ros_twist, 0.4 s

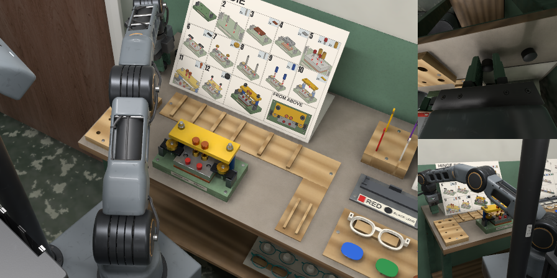R 533 376 31, 3 -13 -99, 98 21 0, 23. Base. Camera -248 -487 1152, 47 41 -78, 67 -74 1

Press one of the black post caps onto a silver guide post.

twist: {linear: {x: -0.113, y: -0.042, z: 0.161}, angular: {x: 0.00, y: 0.00, z: 0.00}}
gripper: {position: 0.000}
cmd_vel: {linear: {x: 0.000, y: 0.000}, angular: {z: 0.000}}
